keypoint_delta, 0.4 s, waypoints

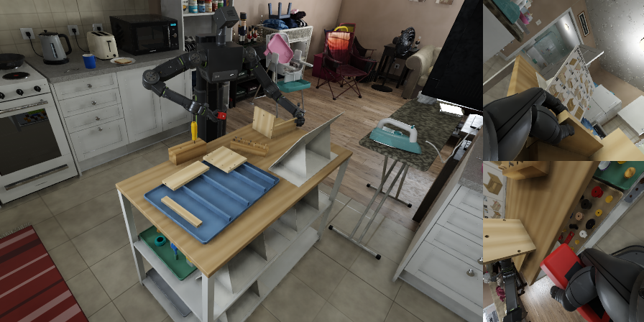R -58 776 1631, 82 -8 57, 31 90 -32, 7, tips 18 25 101, 14 49 100, 4 38 96, -12 42 98, -26 53 92. L 402 781 1616, -75 -12 -65, -65 -1 76, 9, tips 13 -27 104, 19 -49 106, 8 -49 105, -9 -35 47, -18 -35 43. Base. Camera 1646, 4 57 82, 100 -7 0

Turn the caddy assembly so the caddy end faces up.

R499499500503507498499495502t499530489i503484493m501492495r503490495l504494499 L500499500496501504503500496t499503500i500496500m497496500r500500500l500500500 B500500500
